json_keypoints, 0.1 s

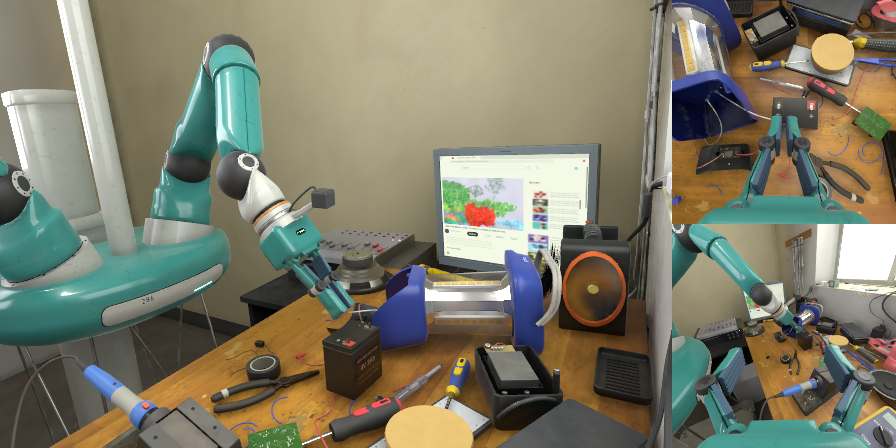R 419 -331 1024, 42 90 -7, 90 -42 -6, 96. L 624 -16 858, 62 5 -78, -2 -100 -7, 6. Camera 954 -471 1101, -56 80 -23, 83 56 -9
{"right": {"points": [368.7, -439.2, 1032.4, 366.8, -306.0, 1027.5, 471.5, -355.3, 1020.5]}, "left": {"points": [549.0, -22.0, 951.5, 623.8, -29.2, 857.1, 624.1, -3.7, 858.9]}}

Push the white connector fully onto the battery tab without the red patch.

{"right": {"points": [369.1, -439.2, 1032.1, 367.2, -306.0, 1027.1, 472.0, -355.4, 1020.2]}, "left": {"points": [539.8, -28.0, 941.5, 627.6, -28.5, 858.9, 627.6, -5.2, 862.1]}}
